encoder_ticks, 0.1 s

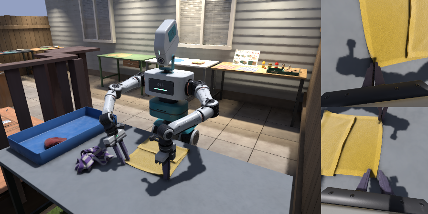R joints 89 0 -109 40 -54 67 -60, 580 46 17, -8 39 -92, 100 5 -6, 31. L joints 87 39 -97 63 -86 85 -63, 565 313 15, -6 0 -100, -100 -5 7, 4. Torso joints 307. Base. Camera 1315 779 739, -77 -52 -37, -55 83 -1
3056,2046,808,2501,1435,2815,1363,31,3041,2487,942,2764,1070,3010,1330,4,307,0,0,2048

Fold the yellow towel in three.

3066,2054,778,2534,1459,2797,1373,3,3037,2496,940,2782,1068,3004,1339,0,305,0,0,2048
